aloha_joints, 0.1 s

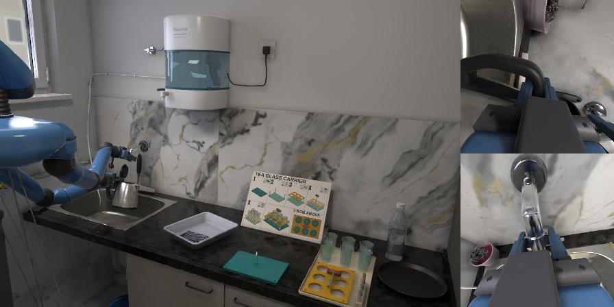R joints -22 55 59 -31 -59 31, 856 -11 244, 88 -12 -46, -13 -99 1, 44. L joints -20 36 63 -53 -41 141, 816 78 101, 93 23 -29, 29 0 96, 23. Torso joints 585. Base. Camera -991 -1300 810, 92 32 -23, 33 -94 2
[-0.343, 0.620, 1.098, -0.923, -0.722, 2.468, 0.25, -0.380, 0.962, 1.030, -0.534, -1.026, 0.544, 0.47, 0.585, 0.000, 0.000, 0.000]

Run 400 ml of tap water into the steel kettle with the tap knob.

[-0.342, 0.618, 1.107, -0.909, -0.726, 2.464, 0.00, -0.336, 0.922, 1.111, -0.336, -0.985, 0.403, 0.43, 0.585, 0.000, 0.000, 0.000]
